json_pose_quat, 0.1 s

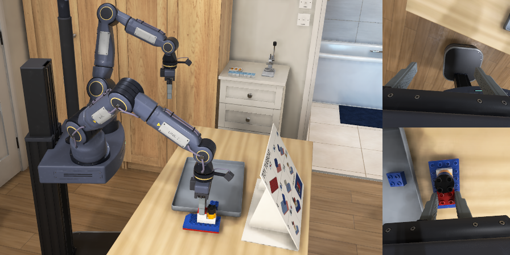R 505 -465 897, 0 0 -100, -18 -98 0, 31. L 376 234 1069, 0 0 -100, 0 -100 0, 110. Camera 413 -1752 1798, 3 91 -42, 100 -2 2
{"right": {"position": [0.505, -0.465, 0.897], "rotation": [0.002, 0.996, -0.088, 0.002], "gripper": 0.031}, "left": {"position": [0.376, 0.234, 1.069], "rotation": [0.000, -1.000, 0.000, 0.001], "gripper": 0.110}}

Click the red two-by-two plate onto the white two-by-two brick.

{"right": {"rotation": [0.001, 0.996, -0.088, 0.001], "gripper": 0.043}, "left": {"position": [0.375, 0.234, 1.069]}}
